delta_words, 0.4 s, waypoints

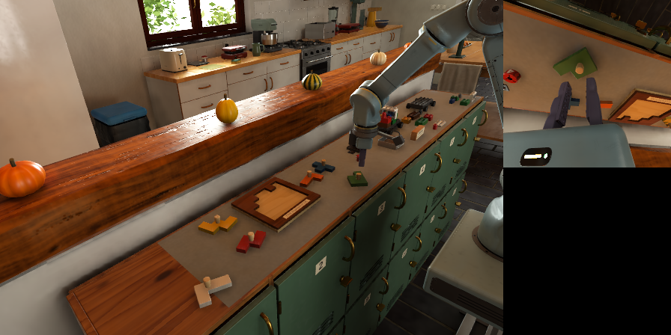R 304 459 855, -1 100 0, -29 -1 -96, 25. Camera 541, -3 47 88, 100 6 0

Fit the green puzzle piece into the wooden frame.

R left 2 down 53 away 7 ccw 1
